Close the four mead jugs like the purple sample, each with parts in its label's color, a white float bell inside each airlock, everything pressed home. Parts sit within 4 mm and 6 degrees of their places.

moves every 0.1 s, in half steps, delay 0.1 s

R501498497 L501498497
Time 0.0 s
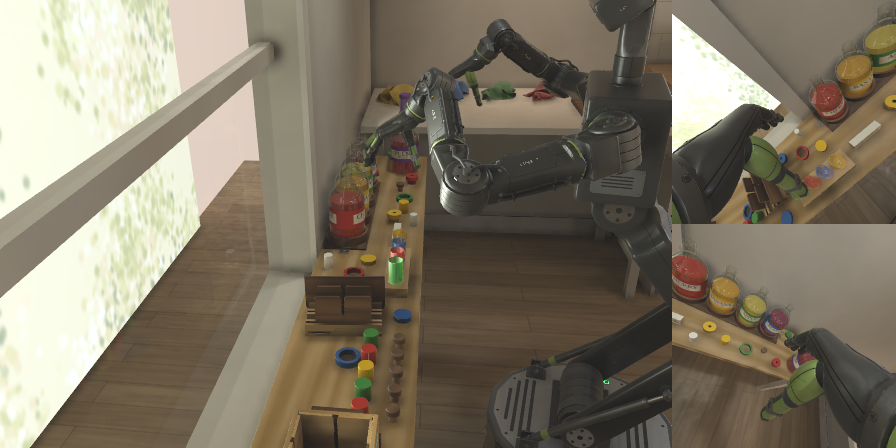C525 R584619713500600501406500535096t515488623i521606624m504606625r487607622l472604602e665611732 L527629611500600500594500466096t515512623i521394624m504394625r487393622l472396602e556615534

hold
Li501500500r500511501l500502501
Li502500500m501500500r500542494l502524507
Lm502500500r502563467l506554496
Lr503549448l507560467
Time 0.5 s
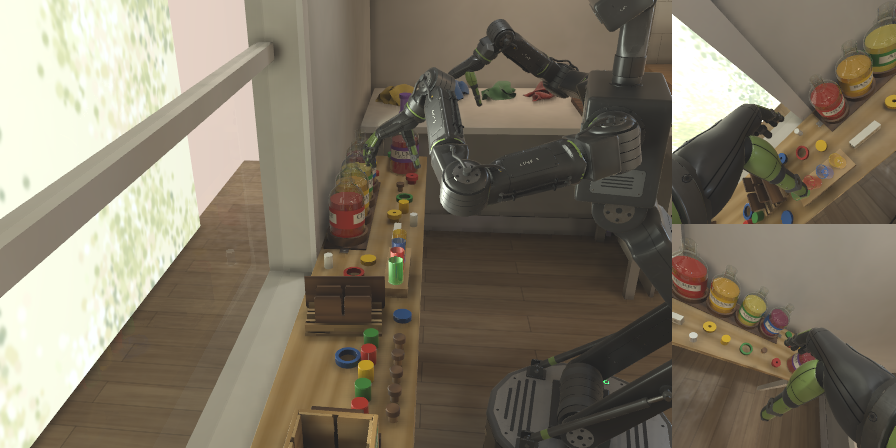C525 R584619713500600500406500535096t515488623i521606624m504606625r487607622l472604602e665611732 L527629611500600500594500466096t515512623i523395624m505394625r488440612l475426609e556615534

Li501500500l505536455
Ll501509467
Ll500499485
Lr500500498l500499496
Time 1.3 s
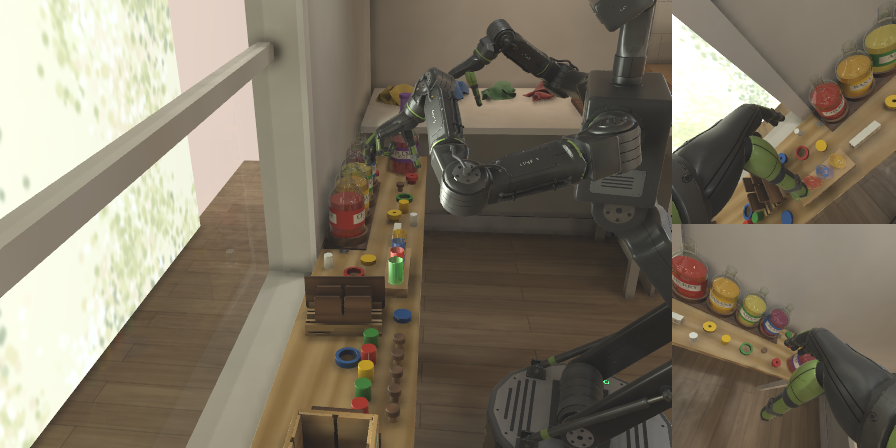C525 R584619713500600500406500535096t515488623i522605624m504606625r487598623l472602604e665611732 L527629611500600500594500466096t515512623i524395624m506394625r490460567l478461560e556615534

Rm502500500r503452448l507440467
Ri501500500l505464455
Rl501491467
Rl500501485
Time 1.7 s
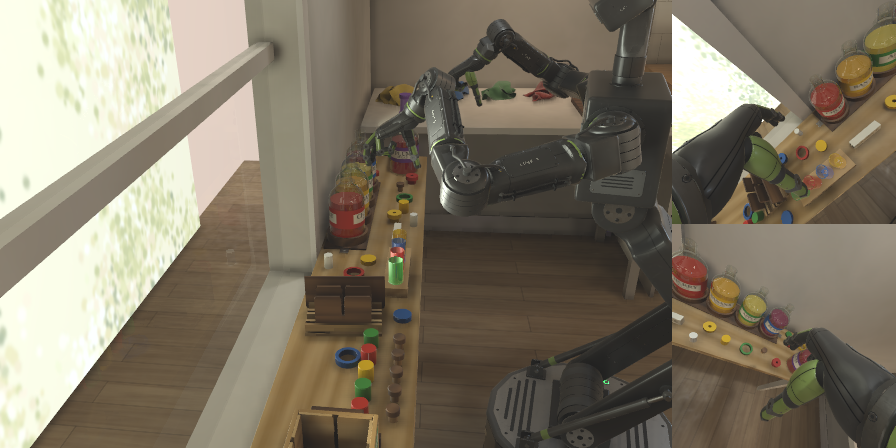C525 R584619713500600500406500535096t515488623i524605624m506606625r490540571l479538566e665611732 L527629611500600500594500466096t515512623i524395624m506394625r490460567l478461559e556615534

Rr500500498l500501496
Rr500500496l500501497 B502498499
Rr500500498 B507491497
Rr500500498 B513482495
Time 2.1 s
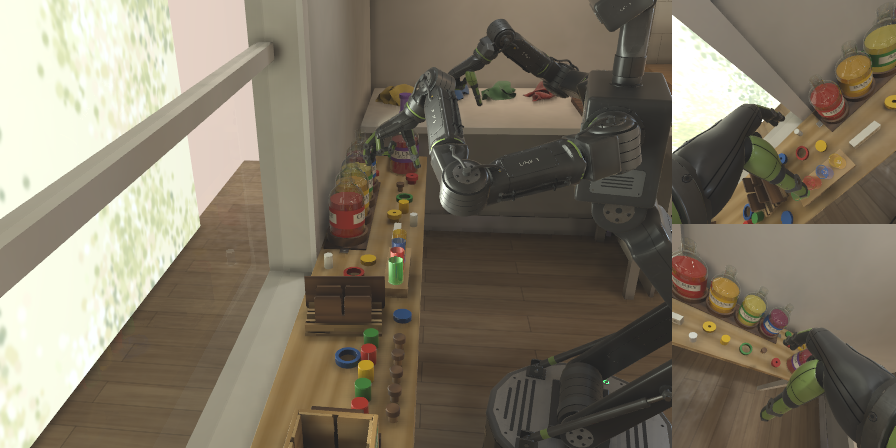C525 R584618714500600501406500535096t515488623i524605624m506606625r490540568l478539560e665611734 L527628612500600501594501465096t515512623i524395624m506394625r490460567l478461559e555615536

B520473492
B526465490
B531458488
B534454487
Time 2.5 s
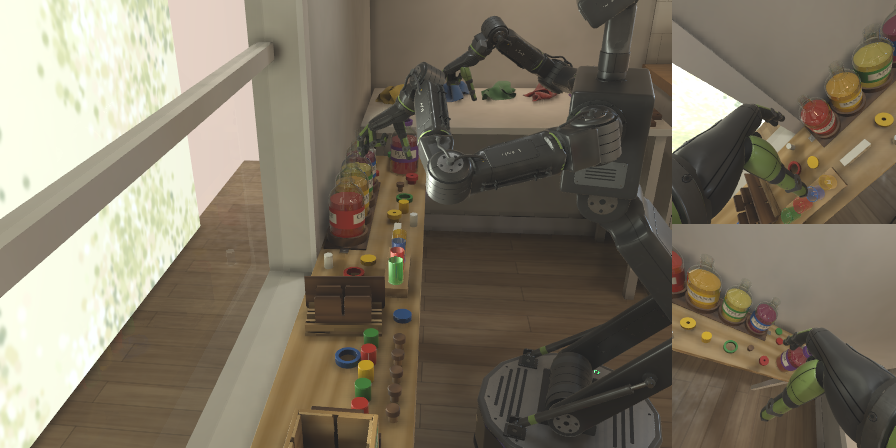C525 R582619735500600501407500538096t515488623i524605624m506606625r490540567l478539559e664611751 L522629635500600500593500463096t515512623i524395624m506394625r490460567l478461559e548615557

B537450485
R503496497 B539448484
B539448484
B537449485
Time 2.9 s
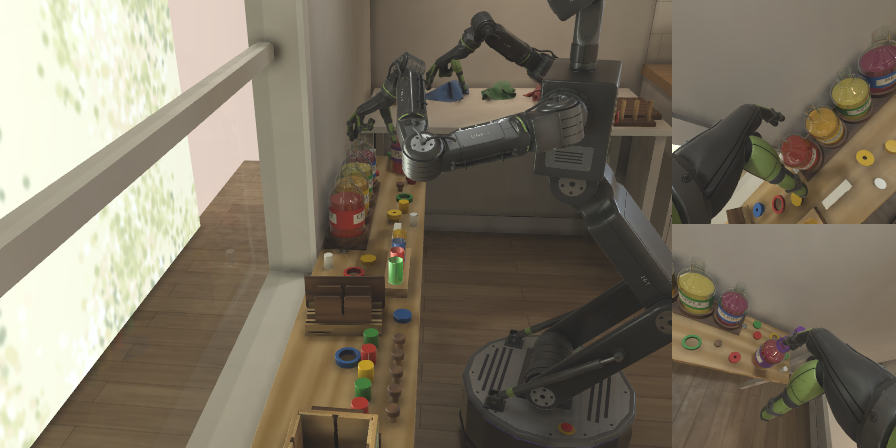C525 R580619766500600500409500542096t515488623i524605624m506606625r490540567l478539559e663611778 L516629668500600500591500458096t515512623i524395624m506394625r490460567l478461559e538615589

B535451486
B533455487
B529461488
B524469491
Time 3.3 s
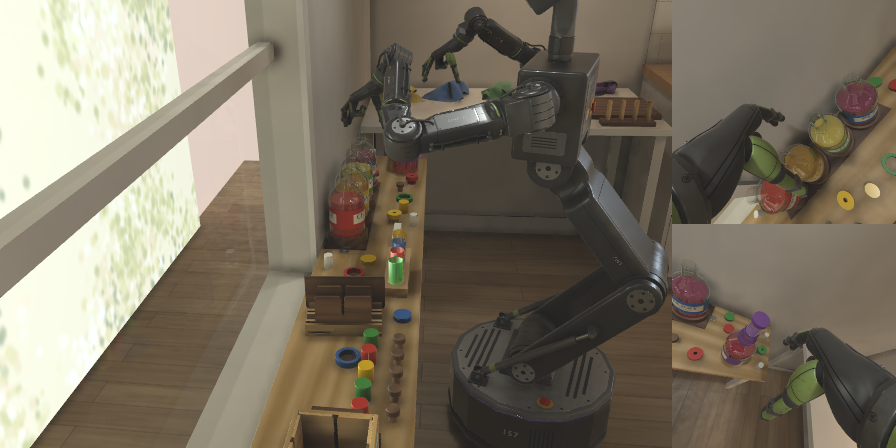C525 R581619793500600500411500546096t515488623i524605624m506606625r490540567l478539559e664611802 L512629699500600500589500455096t515512623i524395624m506394625r490460567l478461559e531615617

B518477493
B511485496
B505494498
hold
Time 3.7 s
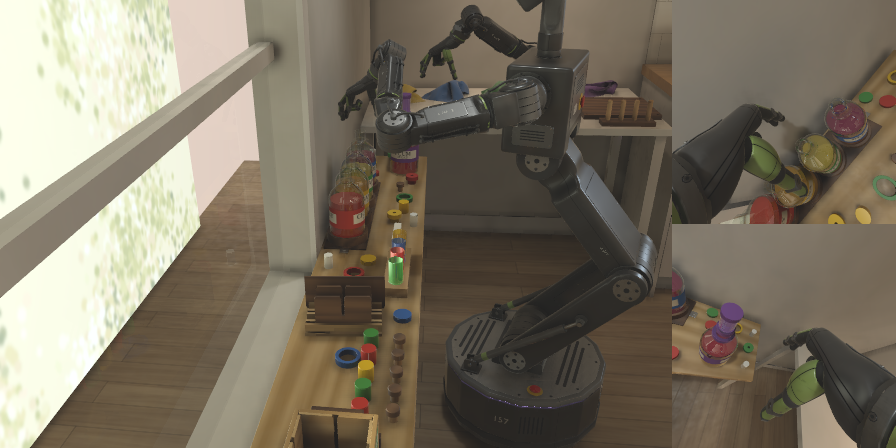C525 R581619802500600500412500547096t515488623i524605624m506606625r490540567l478539559e664611810 L511629709500600500588500453096t515512623i524395624m506394625r490460567l478461559e529615627

hold
hold
hold
hold
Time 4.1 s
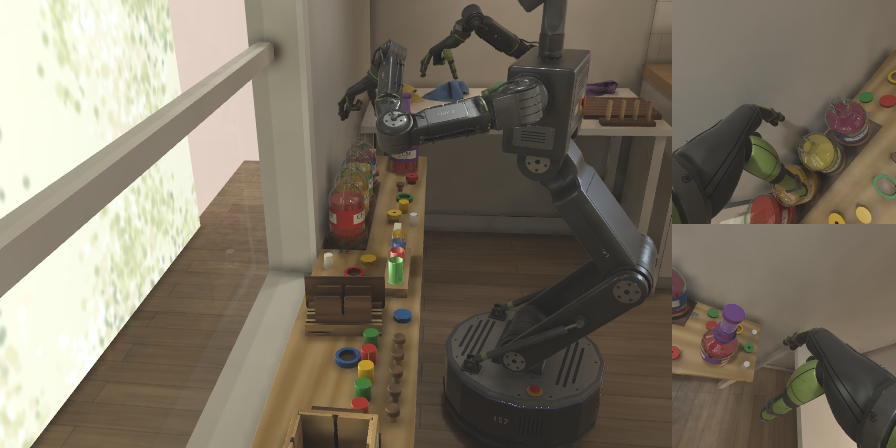C525 R581619801500600501412500547096t515488623i524605624m506606625r490540567l478539559e664611810 L511629708500600500588500453096t515512623i524395624m506394625r490460567l478461559e529615627

hold
hold
hold
hold
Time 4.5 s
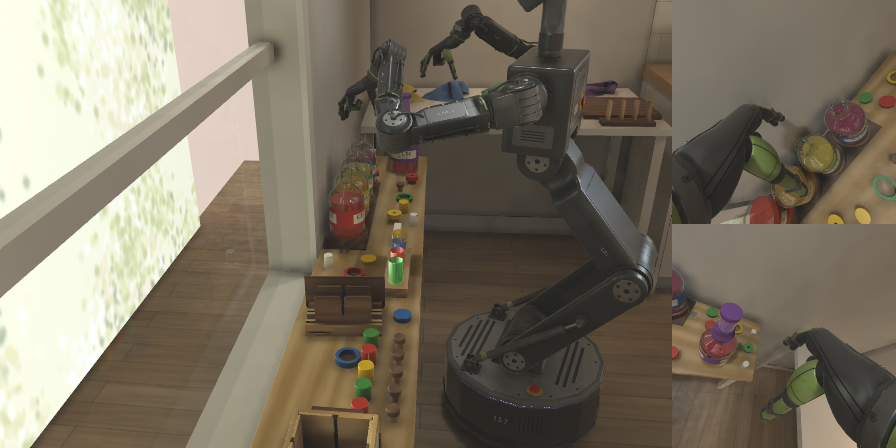C525 R581619802500600500412500547096t515488623i524605624m506606625r490540567l478539559e664611810 L511629709500600500588500453096t515512623i524395624m506394625r490460567l478461559e529615628

R469530509498498501500t500504501i500494501m500495500 L490502453500496500500t500496501i500506501m500505500
R438564522494498502500t500512501i500486501m500488500 L481506409500494500500t500488501i500514501m500512500
R424576526494498502500t500512501m500488500 L477508392500492500500t500488501m500512500
R425572528497498503500t500506500i500496500m500495500 L481506392502492499500t500495500i500504500m500505500
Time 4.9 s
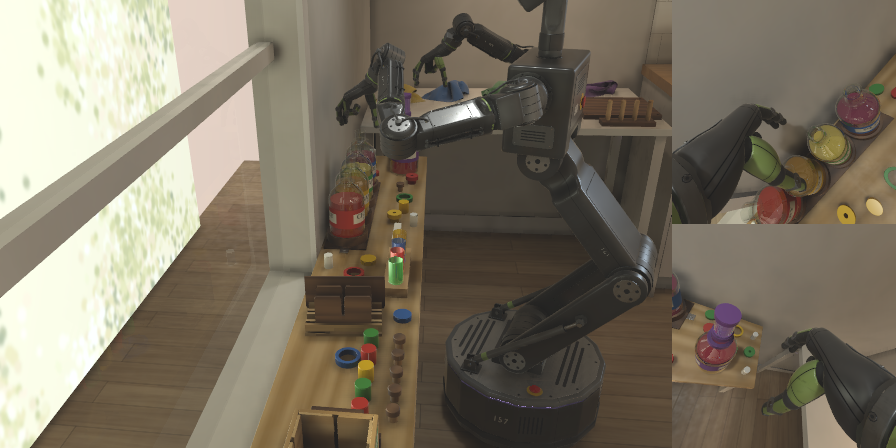C525 R572628806500600498411501546085t515496624i524594626m506598625r490540567l478539559e661615810 L508630696500600500590500456085t515504624i524406626m506403625r490460566l478461559e530616619

R426572532495498504500t500502500 L486508393500492500500t500498500
R425570535495498504500t500511501i500494500m500495500r500501498l501500499 L488512394500492500500t500489501i500506500m500505500r500500498l501500499
R423570535495498504500t500503500i500498500m500496500r500500499l501500500 L488516394500492500500t500497500i500502500m500503500r500500499l501500500
R422570532496498506500t500514500i500494500m500493500r500500499l500500499 L488518394500492500500t500485500i500506500m500508499r500500499l500500499
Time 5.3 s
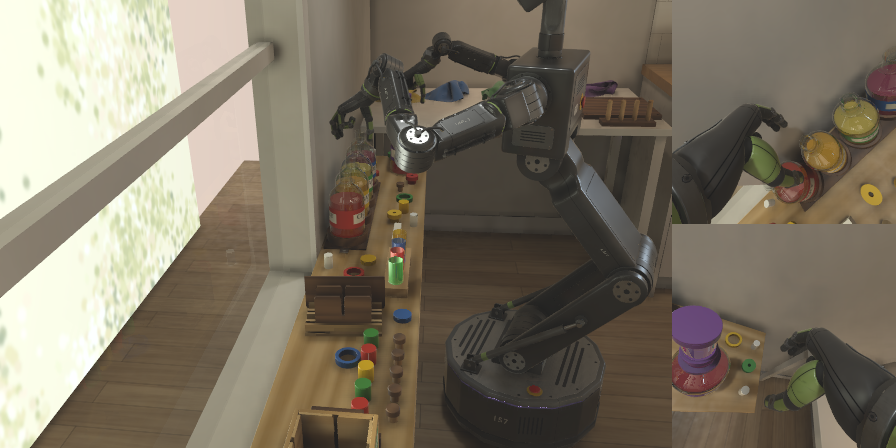C525 R553646814498600493410501544069t515506625i524589626m506591625r490540566l479539559e648624807 L503633670499600501593501463070t515494625i524411626m506409625r490460565l479461559e542616592

R421572530498498505500t500496500i500502500m501500500r500500501l500500501 L490522393500492500500t500503499i500498500m501500500r500500501l500500501
R423572523497498503500m500501500 L491526395499492498500
R424574512495498504500 L492532399500492500500
R427578496496498506500m500501500 L493536401500492500500m500499500
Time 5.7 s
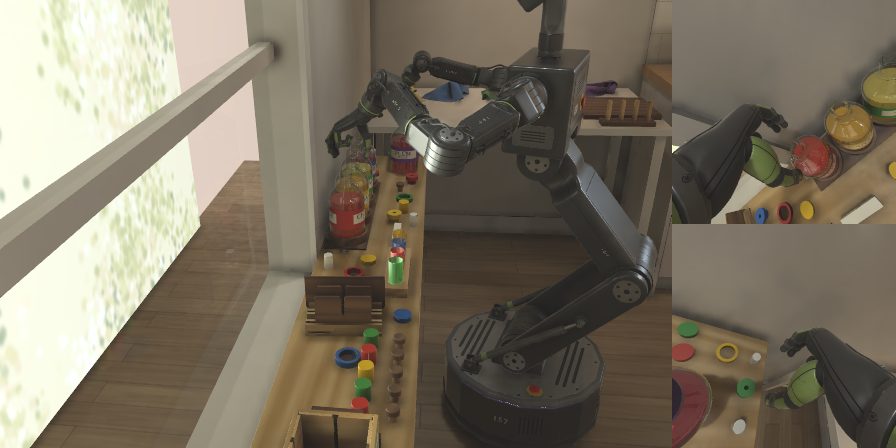C525 R536662819496599488409501542073t515503625i524591626m506591625r490540566l479539560e634630802 L500639647500600500595500468072t515496624i524409626m507409625r490460566l479461560e558608572

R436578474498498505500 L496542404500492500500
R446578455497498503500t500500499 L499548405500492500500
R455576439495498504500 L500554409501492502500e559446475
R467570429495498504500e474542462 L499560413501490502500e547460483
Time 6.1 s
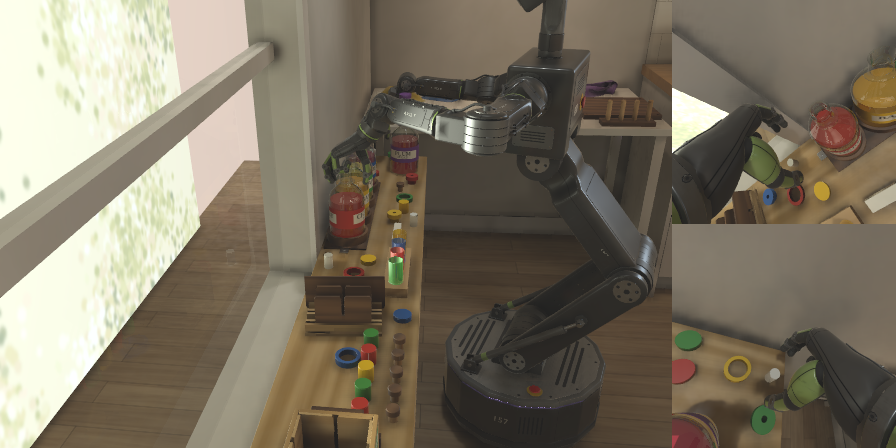C525 R524677812494599486409501541073t515503625i524591626m506591625r490540567l479539560e625634796 L499649629500600500596500473073t515497624i524409626m507409625r490460566l479461560e571596564

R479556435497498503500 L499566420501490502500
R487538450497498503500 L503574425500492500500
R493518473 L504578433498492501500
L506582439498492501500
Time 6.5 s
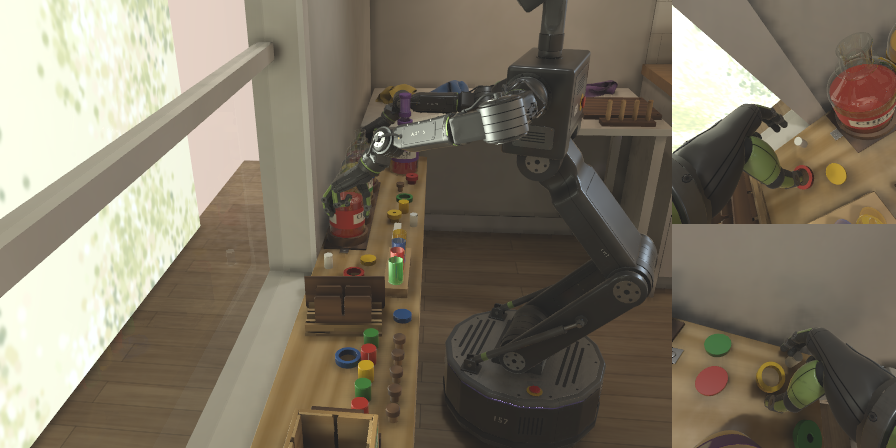C525 R519689799493598483408500539073t515503624i524591626m506591625r490540567l479539560e621641790 L499665612500600500598500479073t515497624i524409626m507409625r490460566l479461560e579589561

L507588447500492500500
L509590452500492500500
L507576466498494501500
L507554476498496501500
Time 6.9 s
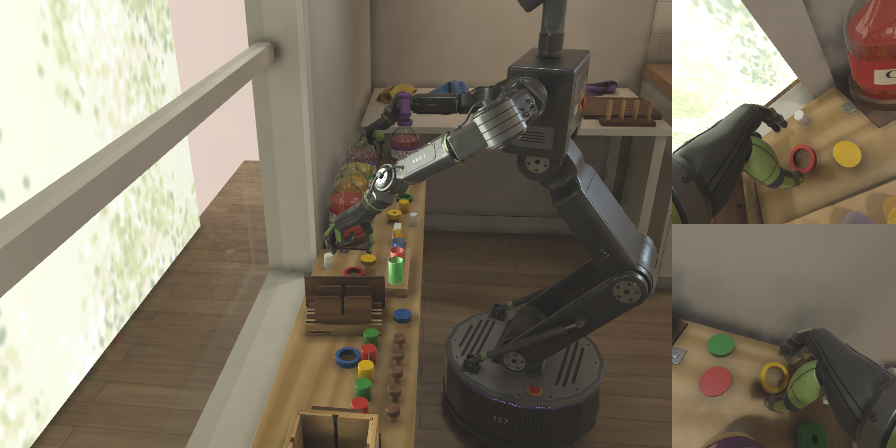C525 R519689799493598483408500539074t515503624i524591626m506591625r490540567l479539560e621642789 L500686600501600500599500485073t515497624i524409626m507409625r490460566l479461560e576592562

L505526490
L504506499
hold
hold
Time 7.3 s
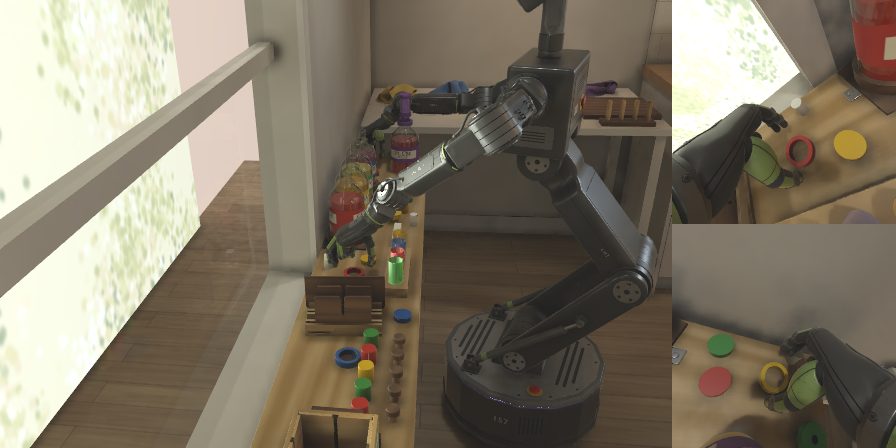C525 R519689799493598483408500539074t515503624i524591626m506591625r490540567l479539560e621642789 L500690598500600500599500486073t515497624i524409626m507409625r490460566l479461560e575594562

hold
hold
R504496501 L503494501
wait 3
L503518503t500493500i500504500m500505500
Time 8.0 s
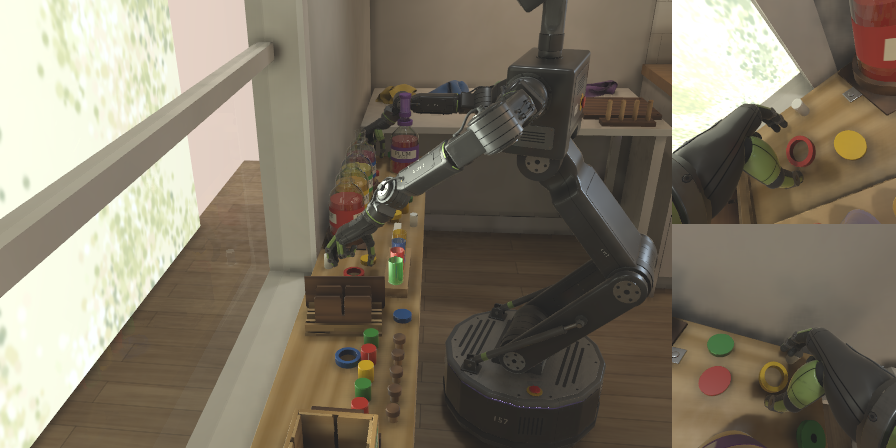C525 R519689799492598483408500539074t515503624i524591626m506591625r490540567l479539560e621642790 L500690598500600500599500486073t515497624i524409626m507409625r490460566l479461560e575594562

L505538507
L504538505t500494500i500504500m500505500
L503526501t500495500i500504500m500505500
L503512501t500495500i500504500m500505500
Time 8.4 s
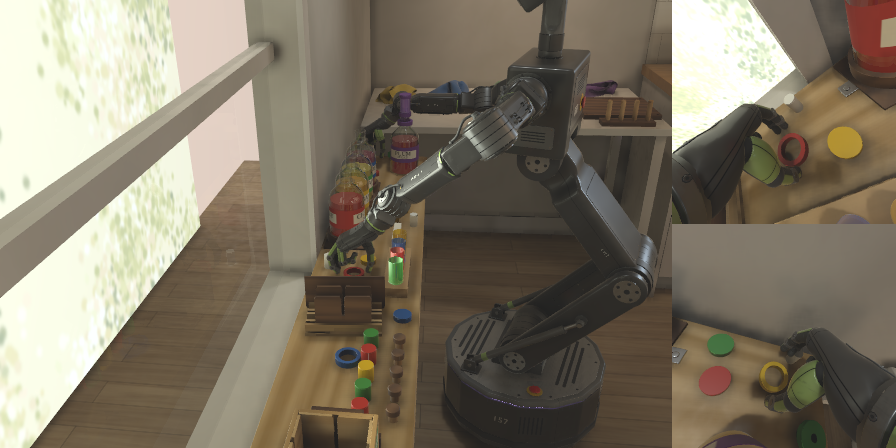C525 R519689799493598483408500539074t515503624i524591626m506591625r490540567l479539560e621642790 L501697599500600500599500486061t515490624i524414626m507414625r490460566l479461560e572598563

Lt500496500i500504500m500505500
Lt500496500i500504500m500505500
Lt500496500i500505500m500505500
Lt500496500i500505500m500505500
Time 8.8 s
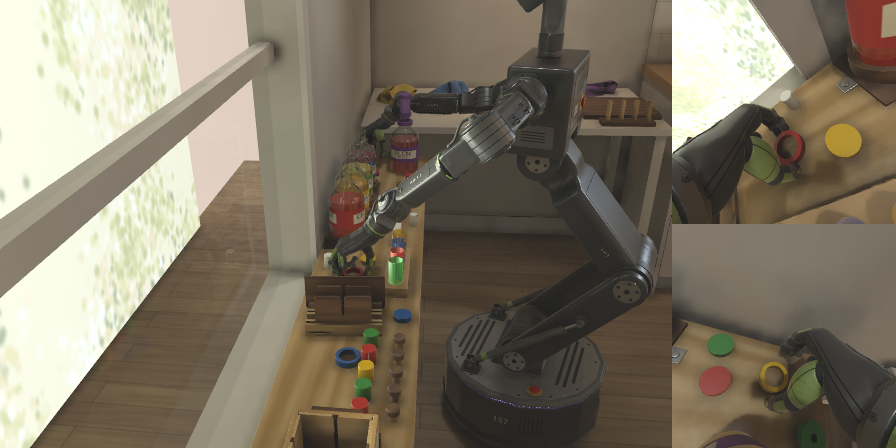C525 R519689799492598483408500539074t515503624i524591626m506591625r490540567l479539560e621642790 L501698599500600500599500486051t515485624i524419626m507421625r490460566l479461560e572598563

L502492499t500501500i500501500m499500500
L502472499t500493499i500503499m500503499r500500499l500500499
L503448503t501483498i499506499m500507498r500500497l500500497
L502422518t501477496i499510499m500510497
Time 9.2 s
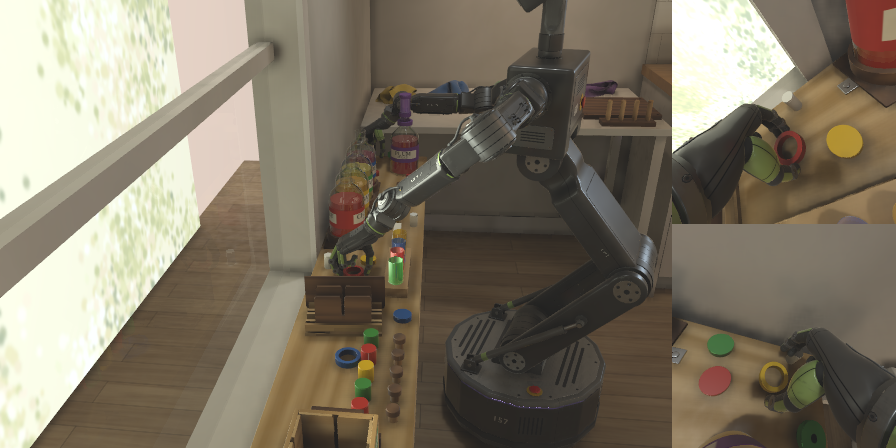C525 R519689799493598483408500539074t515503624i524591626m506591625r490540567l479539560e621642790 L501694599500600500599500486049t515485624i524421625m506422625r490460566l479461559e574595562

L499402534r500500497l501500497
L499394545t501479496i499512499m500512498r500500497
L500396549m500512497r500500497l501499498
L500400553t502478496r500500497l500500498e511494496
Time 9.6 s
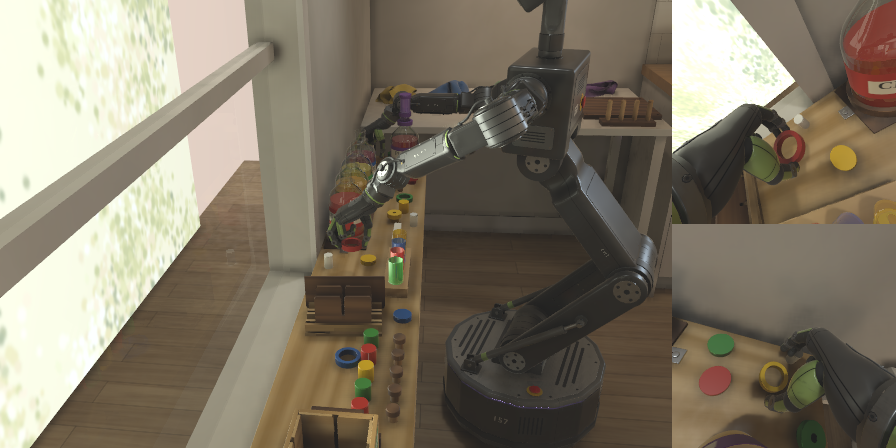C525 R519689799493598483408500539074t515503624i524591626m506591625r490540567l479539560e621642790 L500674607500600500599500486047t515484624i524421626m506423625r490460562l479461556e579588561

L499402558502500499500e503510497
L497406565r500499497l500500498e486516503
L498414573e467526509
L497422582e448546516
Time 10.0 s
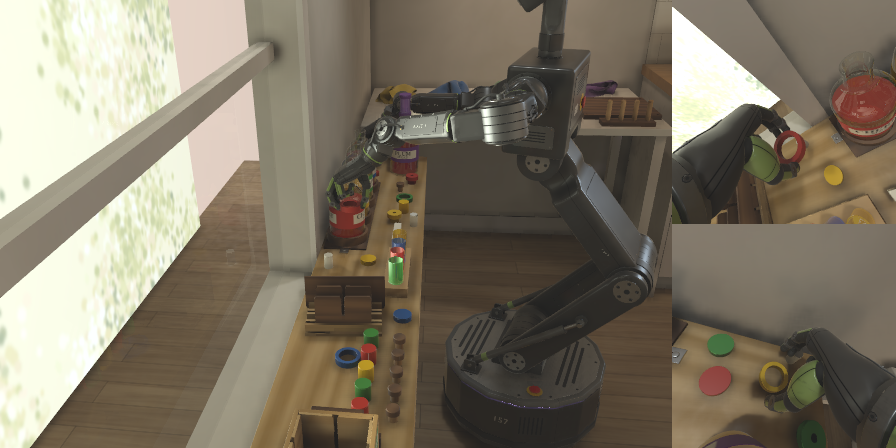C525 R519689799493598483408500539074t515503624i524591626m506591625r490540567l479539560e621642789 L500653619500600500599500486047t515484624i524422626m506423625r491460558l479460553e576592562

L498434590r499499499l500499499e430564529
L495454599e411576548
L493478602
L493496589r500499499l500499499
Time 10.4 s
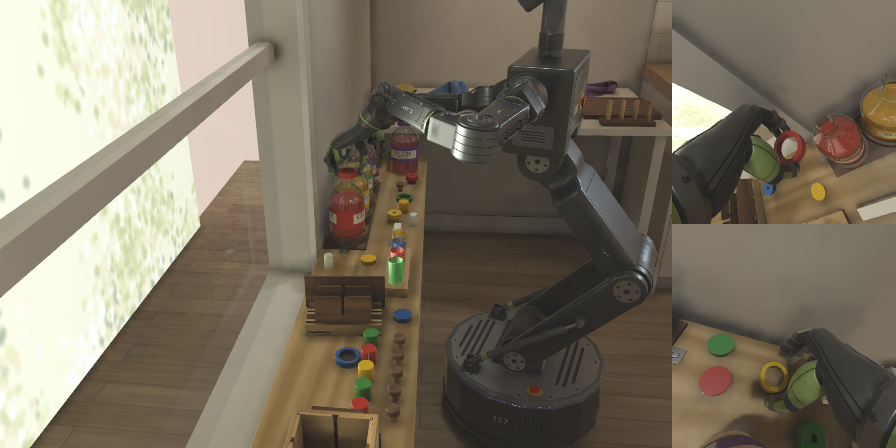C525 R519689799493598483408500539074t515503624i524591626m506591625r490540567l479539560e621642789 L498641640500600500599500486047t515484624i524422626m506423625r490459557l478459552e558607572

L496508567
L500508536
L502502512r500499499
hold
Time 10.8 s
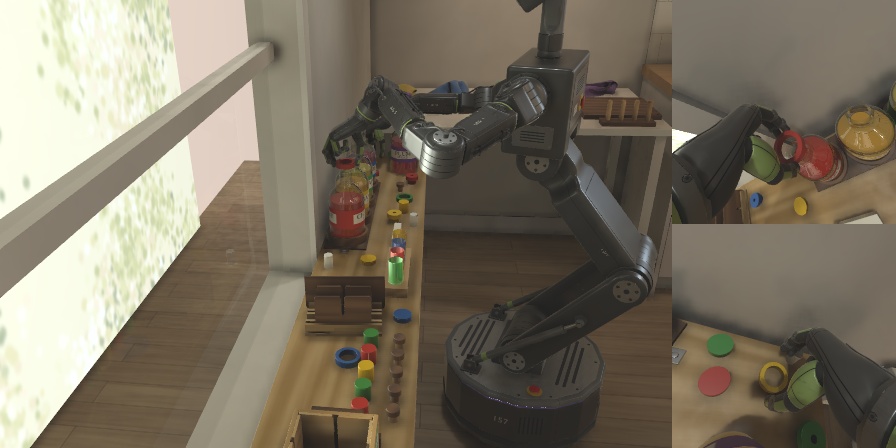C525 R519689799493598483408500539074t515503624i524591626m506591625r490540567l479539560e622642790 L497642652500600500599500487047t515484624i524422626m506423625r490458556l478458551e551613579

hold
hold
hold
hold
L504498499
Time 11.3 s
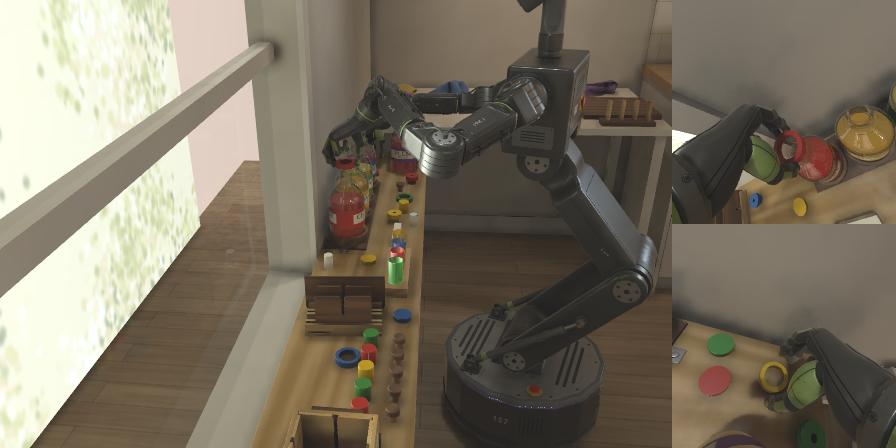C525 R519689799493598483408500539074t515503624i524591626m506591625r490540567l479539560e622642790 L497642652500600500599500487047t515484624i524422626m506423625r490457556l478458551e551613579

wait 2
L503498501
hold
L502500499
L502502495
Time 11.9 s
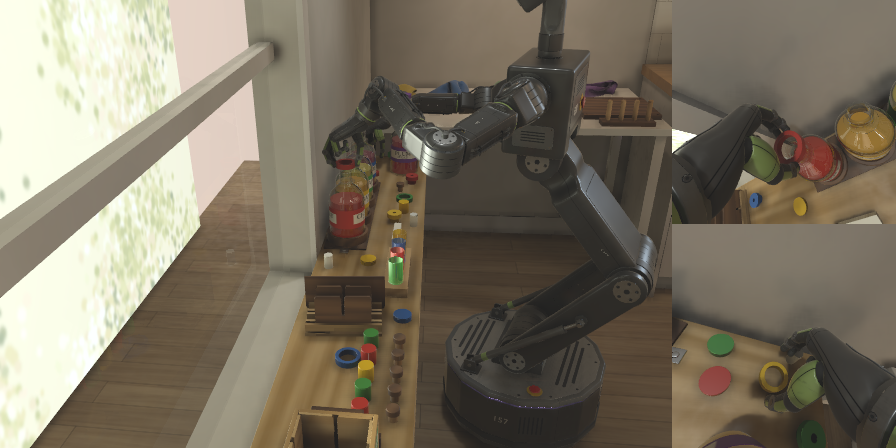C525 R519689799493598483408500539074t515503624i524591626m506591625r490540567l479539560e622642790 L497643652500600500599500487047t515484624i524422626m506423625r490457556l478458551e551613579

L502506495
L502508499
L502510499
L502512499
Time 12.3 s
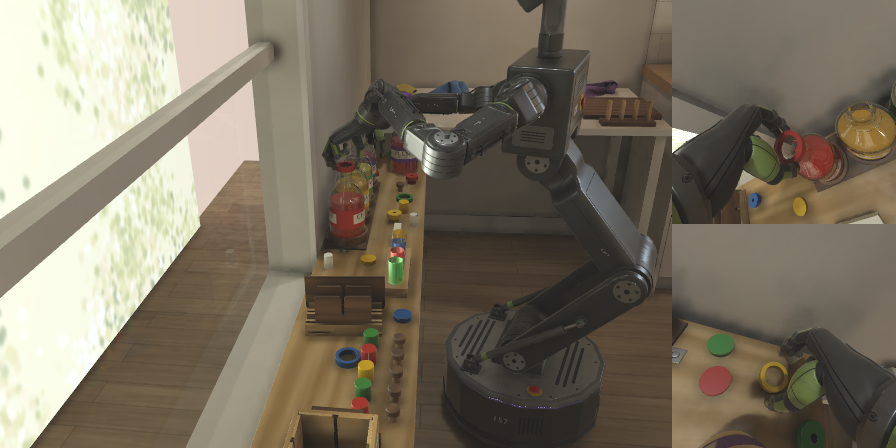C525 R519689799493598483408500539074t515502624i524591626m506591625r490540567l479539560e622642790 L497645651500600500599500487047t515484624i524422626m506423625r490457556l478458551e552613578

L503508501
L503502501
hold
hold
